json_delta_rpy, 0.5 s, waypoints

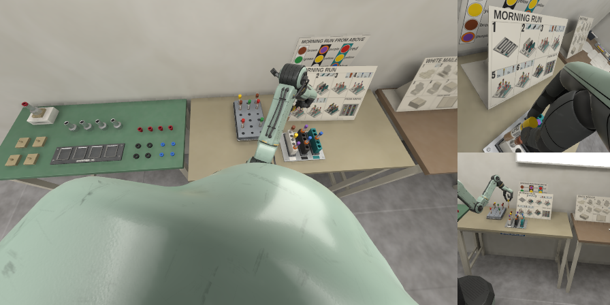R 696 -17 241, -1 1 -100, 80 -60 -1, 4, tips 20 39 148, 21 72 150, 8 52 84, -13 49 75. Base. Camera 86 27 853, 39 19 -90, 44 -90 0

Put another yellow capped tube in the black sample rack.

{"arm": {"position": {"x": 3.1, "y": -98.4, "z": 10.0}, "rotation": {"roll": -0.6, "pitch": -0.3, "yaw": -0.1}, "grip": 0.00, "thumb": {"thumb_x": 0.7, "thumb_y": 2.6, "thumb_z": -0.6}, "index": {"index_x": -0.1, "index_y": -2.5, "index_z": -0.7}, "middle": {"middle_x": -0.1, "middle_y": -0.1, "middle_z": 0.4}, "ring": {"ring_x": 0.0, "ring_y": -0.1, "ring_z": 0.0}}}
